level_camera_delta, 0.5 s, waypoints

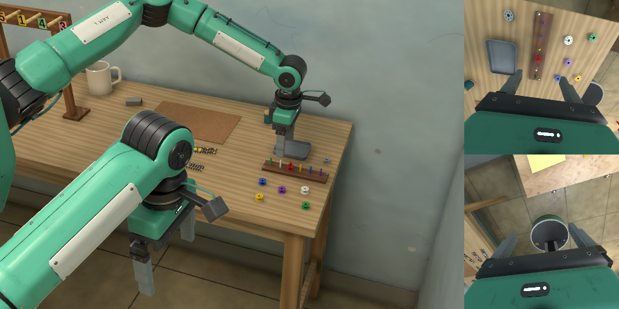R -95 600 575, 0 100 0, -42 0 -91, 110. L 141 812 1192, 0 100 0, -35 0 -94, 80. Camera 911, 0 58 82, 100 0 0

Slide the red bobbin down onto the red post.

R500500500500500500500 L476471492500500501500
